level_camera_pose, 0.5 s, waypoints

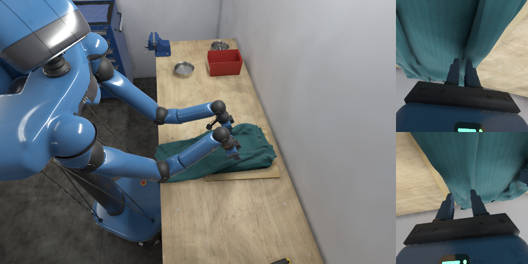R 225 983 572, 46 88 10, -14 -3 99, 40. L 205 1016 739, 38 93 4, -23 5 97, 17. Base. Camera 1991, 2 81 58, 100 -3 0
R556746393546588510486497599040 L551754435538593504477505597017 B500500500

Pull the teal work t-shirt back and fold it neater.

L558751438543590502493501600014
